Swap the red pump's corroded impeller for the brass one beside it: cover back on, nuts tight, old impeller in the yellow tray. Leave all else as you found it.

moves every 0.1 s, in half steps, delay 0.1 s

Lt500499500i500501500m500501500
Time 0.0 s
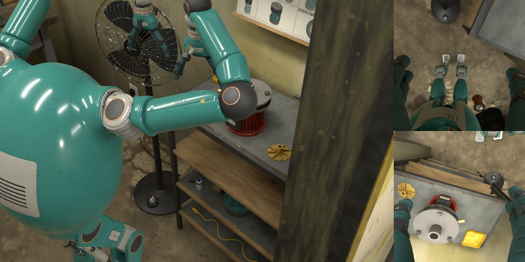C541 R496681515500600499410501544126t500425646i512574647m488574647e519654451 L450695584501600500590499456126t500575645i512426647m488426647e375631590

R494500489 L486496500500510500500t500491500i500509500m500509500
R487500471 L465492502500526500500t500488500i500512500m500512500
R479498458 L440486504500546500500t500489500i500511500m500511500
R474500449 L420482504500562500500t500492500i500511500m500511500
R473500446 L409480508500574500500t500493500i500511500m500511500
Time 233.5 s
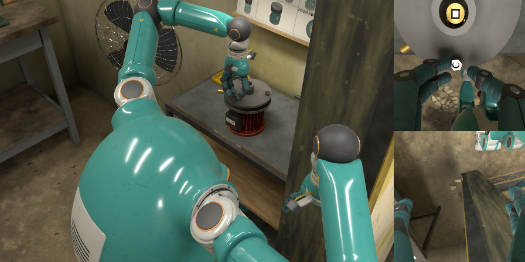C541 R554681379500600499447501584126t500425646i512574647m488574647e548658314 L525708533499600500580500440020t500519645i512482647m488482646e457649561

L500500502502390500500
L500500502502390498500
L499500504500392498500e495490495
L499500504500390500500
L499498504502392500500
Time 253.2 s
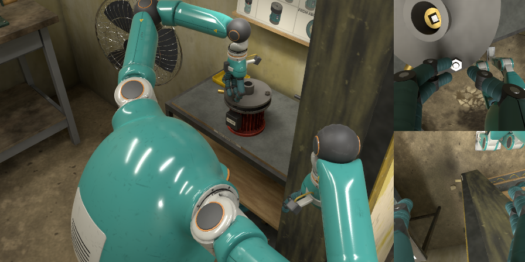C541 R554681379500600499447501584126t500425646i512574647m488574647e548658314 L525709532499600500551500414020t500519645i512482646m488483646e456649561

L507508507502392498500
L505512505502394498500
L502516502500400500500t500496500i500503501m500503501
L500510502500438500500t500495500m500504500
L500502502500478500500t500495500i500504500m500505500
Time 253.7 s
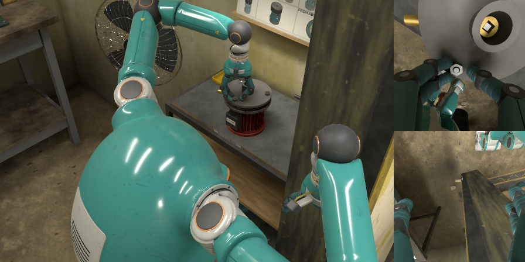C541 R554681379500600499447501584126t500425646i512574647m488574647e548658314 L526712534500600500599500484015t500516645i512484647m488484647e457648561

Lt500495500i500500499m500505500
Lt500495500i500499500m500505500
Lt500495500m500506500
Lt500501500m500507499
Lt500501500m500507499
Lm500508499
Lt500496498i500502499m500504498
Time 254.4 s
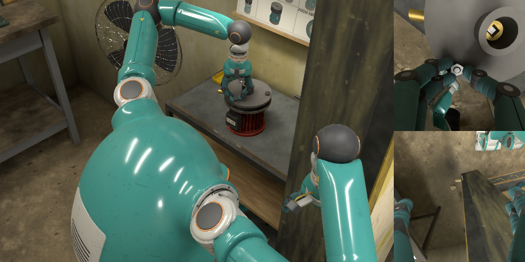C541 R553681379500600499447501584126t500425646i512574647m488574647e548658314 L525711534500600500599500485010t500514646i512483647m488489648e457648561

Lt500492497i500505498m500506497
Lt500489496i500507498m500508496
L502502500500508500500
L500502500500546500500e502498498
L498502500500586500500
L498502498500606500500
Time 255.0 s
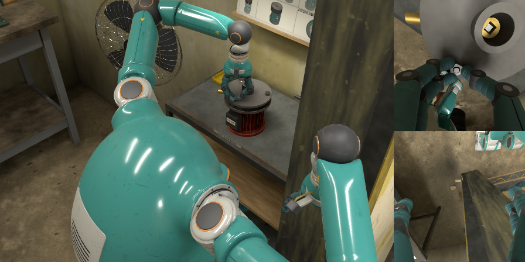C541 R554681379500600499447501585126t500425646i512574647m488574647e548659314 L526712533500600500593500463006t500511645i512486646m488489647e457648561

L498502500498610500500
L498502500498608500500e498504502
L498502500498610500500
L498502500498608500500
L498502500498608500500
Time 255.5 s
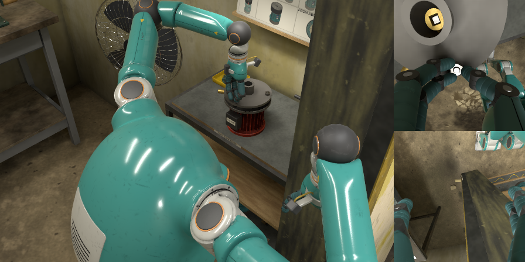C541 R553681379500600499447501584126t500425646i512574647m488574647e548658314 L525712533500600500517500401006t500511645i512486646m488489647e456650562

L498502502498610500500e498506502
L500502502498610500500
L500502502498608500500
L500502502498608500500e498504502
L500502502498610500500
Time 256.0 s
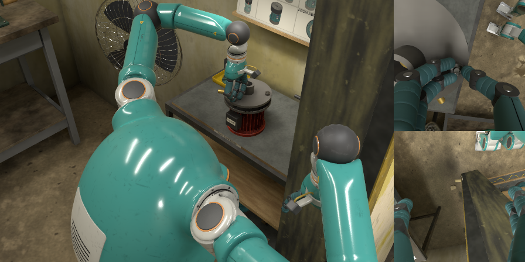C541 R553681379500600499447501585126t500425646i512574647m488574647e548659314 L524712533500600500424500434006t500511645i512486646m488490647e456652562

L500502502498608500500t500494497i500503499m500506498
L502502502498610500500t500498499i500501499m500502499
L502502500498602500500t500501500i500499500m500499500e504506501
L500502500500564500500t500502500i500498500m500497500
L500502498t500503500i500497500m500496500
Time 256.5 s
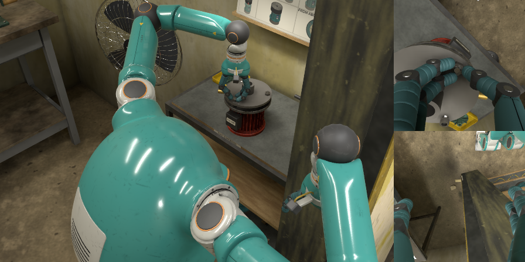C541 R554681379500600499447501584126t500425646i512574647m488574647e548659314 L524712534500600500403500524008t500513646i512485646m488490647e455654563

L501502496500504500500t500504500i500496500m500495500
Lt500507500i500494500m500492500
Lt500507500i500497500m500492500
L498498500t500506500i500501500m500493500
L500478502i500502501m500495501
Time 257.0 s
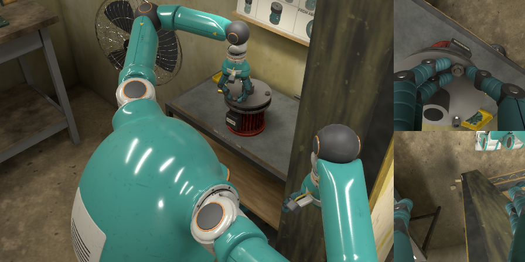C541 R554681379500600499447501585126t500425646i512574647m488574647e548659314 L524712534500600500404500529022t500520645i512480646m488482646e456654563

L502456502500492500500t500501500i500500501m500499500
L505456509500458500500t500499500m500501500
L507470519500420500500m500502500e497486495
L508484524500400500500e497486495
L508494524502394500500e498492498
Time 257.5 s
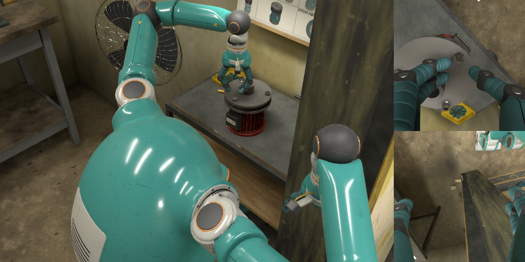C541 R554681379500600499447501584126t500425646i512574647m488574647e548658314 L525703537500600500401500488023t500521645i512481647m488480646e455651562

L508500524502394500500e500494498
L508502526502396500500e498494498
L508498526502394500500
L508500524502394500500
L508496524502396498500
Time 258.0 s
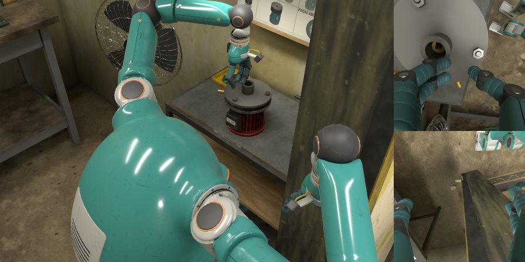C541 R554681379500600499447501585126t500425646i512574647m488574647e548659314 L527703544499600500456500410023t500521645i512481647m488481646e455649561

L508498524502394500500e498492498
L508500524500392500500e503490496
L508500524502394500500
L506500525502394500500
L508500524502396500500
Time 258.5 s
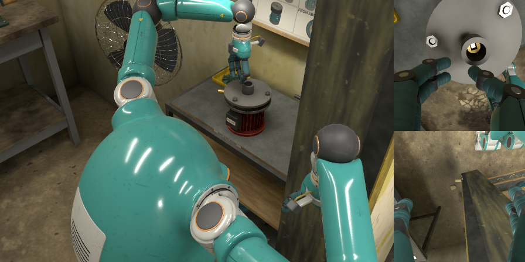C541 R554681379500600499447501584126t500425646i512574647m488574647e548658314 L529702550499600500552500415023t500521645i512481647m488481646e456648561

L508498524502394500500e503492496
L508498524502394500500e503492496
L508498524502394498500e507494497
L508500524502394500500e507494497
L508498524502396500500e507494497
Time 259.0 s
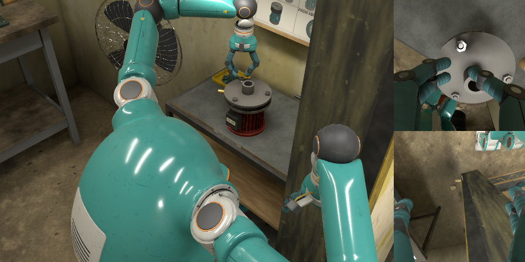C541 R554681379500600499447501585126t500425646i512574647m488574647e548658314 L531702557500600500600500498023t500521645i512481647m488481646e457647560

L508498524502398500500e507494497
L506500521502410500500
L505500517500430500500
L503500509500460500500
L502500502
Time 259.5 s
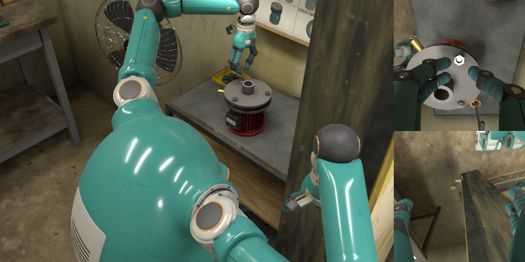C541 R554681379500600499447501584126t500425646i512574647m488574647e548658314 L533702562500600499571501570023t500521645i512481647m488481646e459646560

hold
hold
L500502500502474500500
L498506500502444500500
L498508500500424498500
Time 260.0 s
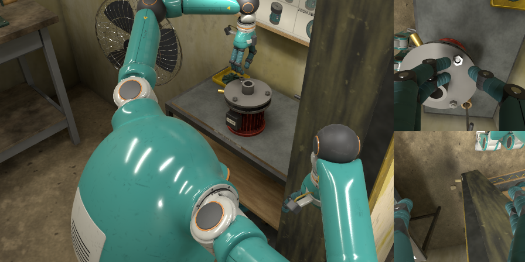C541 R554681379500600499447501584126t500425646i512574647m488574647e548658314 L533702562499600500559500580023t500521645i512481647m488481646e459646560

L496508499500410498500e494492497
L496510499502402500500e497490495
L498510500502402500500e496494497
L498510500500402500500e498494498
L498508500500400500500
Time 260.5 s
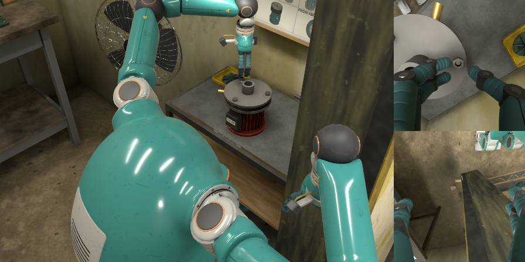C541 R554681379500600499447501585126t500425646i512574647m488574647e548658314 L532705562500600500477500597023t500521645i512481647m488481646e458644559

L498512500500402500500
L498512500502404500500
L498512500502416500500
L498514498500432500500
L498520500500460500500
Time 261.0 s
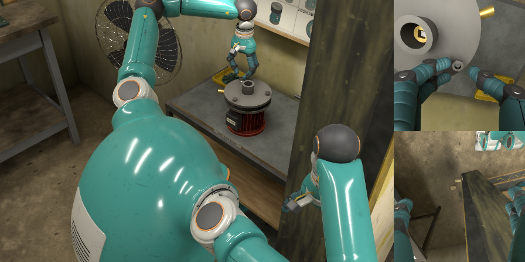C541 R554681379500600499447501584126t500425646i512574647m488574647e548658314 L532708562500600500412500547023t500521645i512481647m488481646e458644559

L498520500t500496500i500505500m500504500
L500512500500498500500m500505500
L500504500t500496500i500506500m500505500
Lt500496500i500506500m500505500
Lt500496500i500506500m500505500
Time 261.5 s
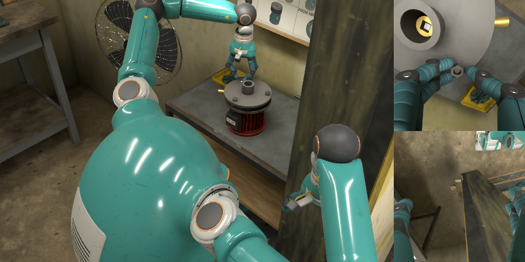C541 R554681379500600499447501585126t500425646i512574647m488574647e548658314 L532711562500600500407500536014t500517645i512486647m488485647e458645559

Lt500496501i500506500m500499500
Lt500496500i500507499
Lt500501500i500508499
Lt500497498i500505498m500505499
Lt500494497i500506497m500509498
L500500502500508500500t500492497
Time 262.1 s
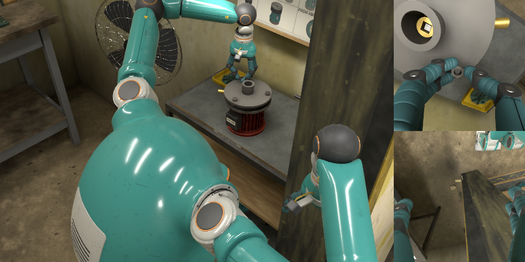C541 R554681379500600499447501585126t500425646i512574647m488574647e548658314 L532711562500600500407500536008t500514645i512490648m488487647e458645559

L500500502500548500500t500494498m500506498e500496498
L501500504500592500500m500505498
L504500503498612500500t500494498i500507497
L504500503498616500500i500506497
L504500503500618500500t500493497i500507497m500505498
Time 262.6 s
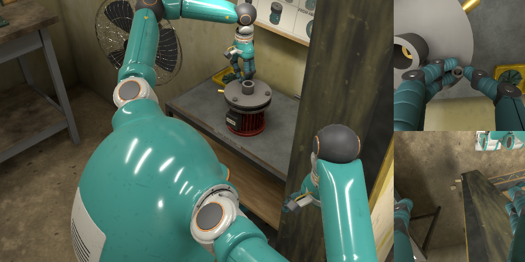C541 R553681379500600499447501584126t500425646i512574647m488574647e548658314 L532711562500600500460500592007t500513645i512490647m488487647e458646560

L504500503500618500500t500492497m500506498e502506502
L506498501498616500500i500508497
L506498499498616500500t500492497m500507498
L504500499498618500500e502502500
L505500497500616500500
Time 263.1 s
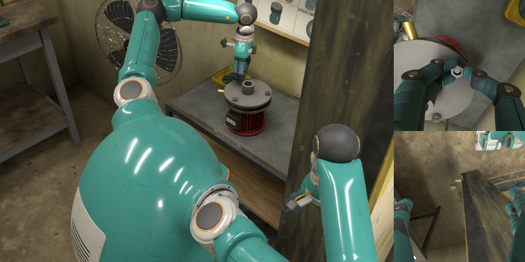C541 R553681379500600499447501584126t500425646i512574647m488574647e548658314 L533711563500600500563500577007t500512645i512490647m488487647e459648561

L505498495500618500500
L505498495498618500500
L503500494498618500500
L501498494498618500500e500506502
L501498494498616500500
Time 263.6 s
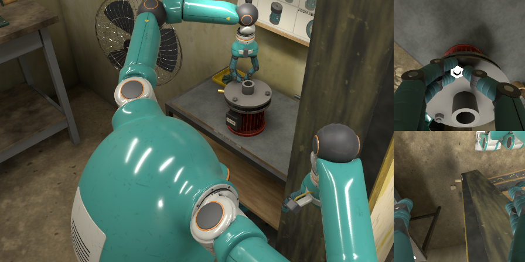C541 R553681379500600499447501584126t500425646i512574647m488574647e548658314 L533711562500600500598500478007t500512645i512490647m488487647e459650562

L501500494498616500500
L499498494498618500500e498504502
L499498496498618500500
L497500495498618500500
L497498495498616500500e496504501
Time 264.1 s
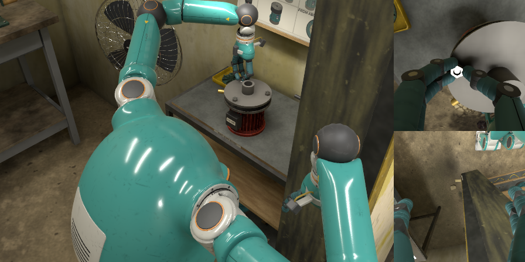C541 R554681379500600499447501584126t500425646i512574647m488574647e548658314 L533711561500600500525500403007t500512645i512490647m488487647e459652562

L496498497498616500500
L496498497498616500500i500509496m500508496
L496498499498616500500
L498498502500618500500t500495498i500507497m500506498e494504501
L498498502500618500500t500498499i500502499m500502499
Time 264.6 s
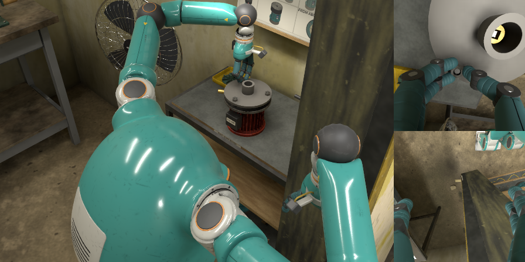C541 R554681379500600499447501585126t500425646i512574647m488574647e548658314 L532711561500600500426500433007t500513645i512490647m488487647e458654563

L498498502498610500500t500501500i500499500m500499501
L498498502498568500500t500502500i500497500m500498500
L500500500500524500500t500503500i500497500m500497500
Lt500504500i500496500m500496500
Lt500504500i500493500m500495500
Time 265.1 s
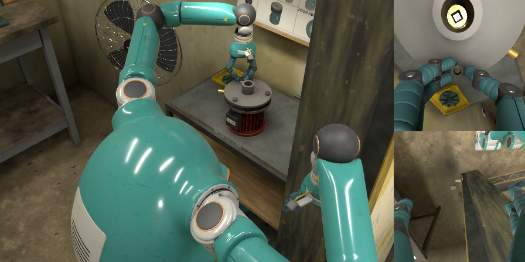C541 R554681379500600499447501585126t500425646i512574647m488574647e548658314 L532711562500600500402500480014t500516646i512486648m488483647e457655563

L500500500i500495499
Lm500499499
L500498500500492500500t500501500
L500492498500454500500m500501500e501490494
L500486498500412500500e501482494
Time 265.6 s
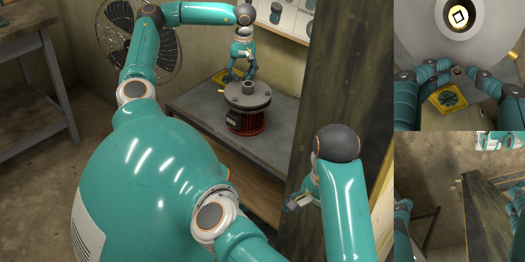C541 R554681379500600499447501584126t500425646i512574647m488574647e548658314 L532710561500600500406500465021t500519646i512481647m488481646e457654563

L500486502502394500500i500501500
L501490504502390500500
L502494502500390500500
L502498500500390500500
L502500500502390500500e505492497
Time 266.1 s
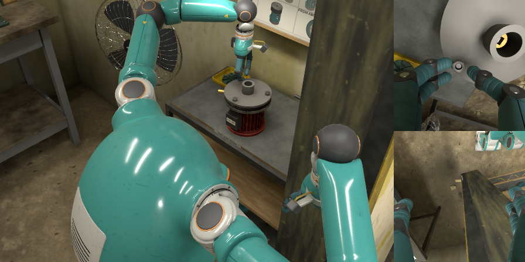C541 R554681379500600499447501584126t500425646i512574647m488574647e548658314 L532708562500600500480500402020t500519646i512482647m488481647e458652562

L504500501502388500500
L504498501502390500500
L502500502500388500500e505492497
L502500502500390498500
L502500502502390498500
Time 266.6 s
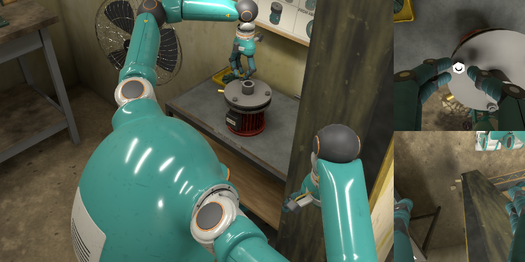C541 R554681379500600499447501584126t500425646i512574647m488574647e548658314 L533708562500600500575500433020t500519646i512482647m488481647e458650562

L502500502502388500500e503492496
L502500502500388500500
L501500504500390500500
L499498504502390500500e501490496
L497500504502390500500
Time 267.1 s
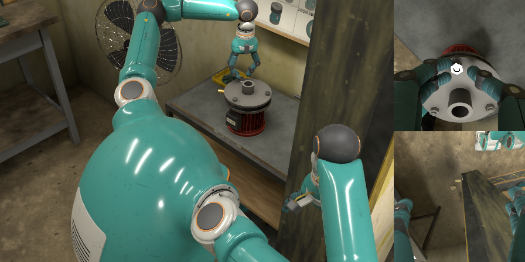C541 R554681379500600499447501585126t500425646i512574647m488574647e548659314 L533708563500600500595500531020t500519646i512482647m488481647e459648561

L498500502500390500500
L497502504500390500500e499490496
L497500504502390500500
L498498500502390500500
L498500500500390500500
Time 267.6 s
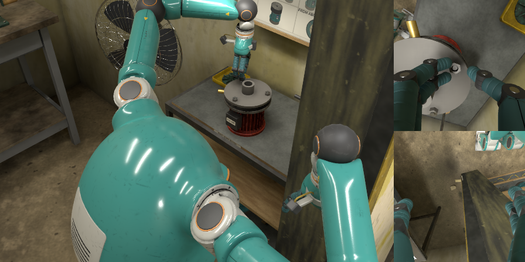C541 R554681379500600499447501585126t500425646i512574647m488574647e548659314 L532708563500600500522500598020t500519646i512482647m488481647e458646560

L498504498500388500500
L497508493502388500500e499490496
L497514493502390500500e499490496
L499514496500398500500t500496500i500504500m500505500e498494498
L498510498500434500500t500495500i500505500m500506500
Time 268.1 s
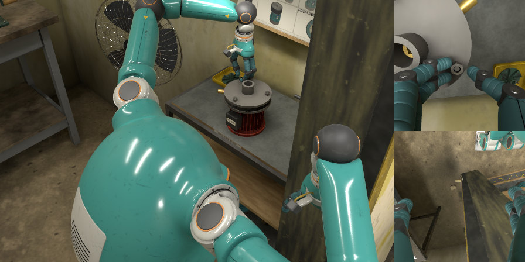C541 R554681379500600499447501584126t500425646i512574647m488574647e548658314 L532711562500600500428500570019t500519646i512483647m488482647e458645559

Lt500495500i500505500m500506500
L500502500t500495500i500505500m500506500
Lt500495500i500499500m500501500
Lt500498499i500501499m500503499
Lt500496498i500504499m500505498
Lt500493497i500508498m500508497
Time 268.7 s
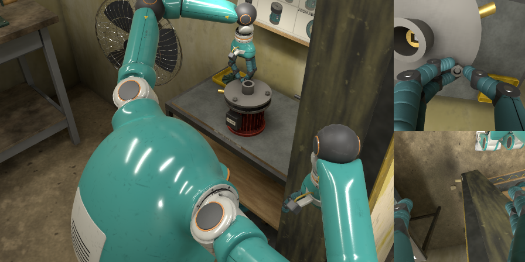C541 R554681379500600499447501584126t500425646i512574647m488574647e548658314 L532711562500600500421500562009t500513646i512486647m488487647e458645559

L500500500500508500500t500492496i500508497
L502500502500546500500t500491496m500508497
L502500502500588500500i500506498m500508497
L504500503498608500500
L504500501498612500500e502506502
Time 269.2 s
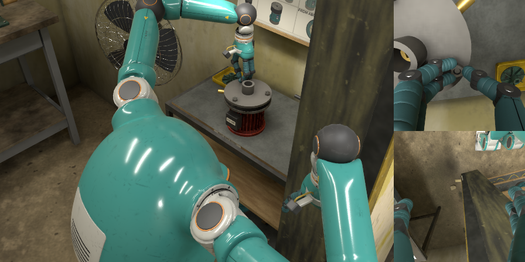C541 R553681379500600499447501584126t500425646i512574647m488574647e548658314 L532711563500600500466500594007t500512645i512488646m488488647e458646560

L504500501500612500500
L504500499500612500500
L504500499498614500500
L504500499498614500500e502502500
L505500497500612500500
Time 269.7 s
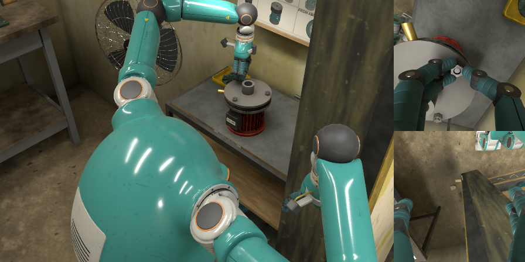C541 R553681379500600499447501584126t500425646i512574647m488574647e548658314 L533711563500600500565500576007t500512645i512488646m488488647e459648561

L503500496500612500500
L503500496498612500500
L503500496498612500500
L501500496500612500500e500500500
L501498496500614500500
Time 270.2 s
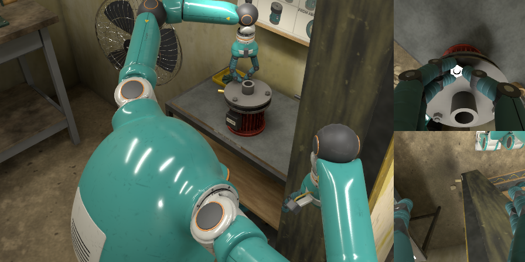C541 R553681379500600499447501584126t500425646i512574647m488574647e548658314 L533711562500600500598500481007t500512645i512488647m488488647e459650561

L501500496498614500500
L499500496498614500500
L498500498498612500500
L498500498498610500500e496504501
L498500498500612500500
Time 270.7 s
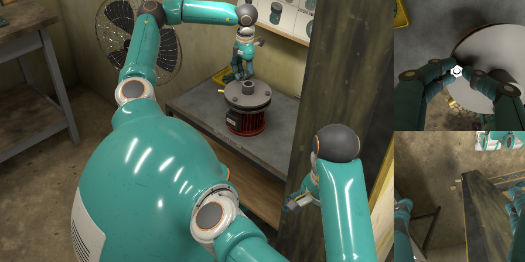C541 R553681379500600499447501584126t500425646i512574647m488574647e548658314 L533711561500600500532500405007t500512645i512488647m488488647e458652562

L498500498500614500500
L498500500498614500500e496504501
L498500500498612500500
L498500500500612500500
L498500502500614500500t500495498i500505498m500506498
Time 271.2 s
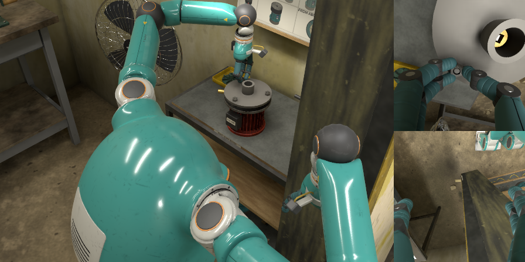C541 R553681379500600499447501585126t500425646i512574647m488574647e548658314 L532711561500600500433501426007t500512645i512488647m488488647e457654563

L500500502498612502500t500498499i500502499m500502499e500504500
L500500502498606502500t500501500i500499500m500499500
L500500500500566500500t500502500i500498500m500498500
L500500500500524500500t500503500i500496500m500496500
Lt500504500i500495500m500495500
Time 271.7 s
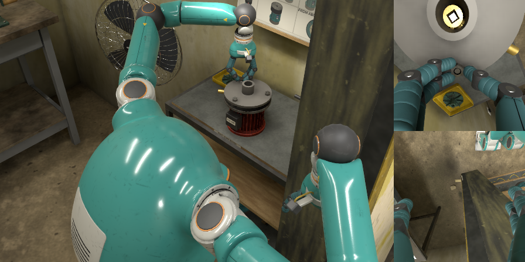C541 R554681379500600499447501585126t500425646i512574647m488574647e548659314 L532711562500600500401500488012t500515645i512486647m488486647e457655563

Lt500504500i500495500m500494500
Li500497500m500496499
L500498500500492500500m500499499
L500492498500452500500t500501500
L500486498502410500500m500501500
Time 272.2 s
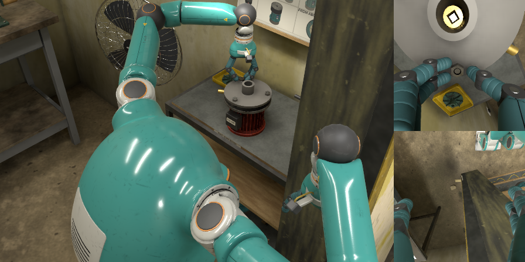C541 R554681379500600499447501584126t500425646i512574647m488574647e548659314 L532711561500600500404500473020t500519645i512482647m488481646e457655563

L500486502502392500500e499488496
L501490504502388500500e499482494
L502496502500388500500
L502500500500388500500
L502500500502388500500
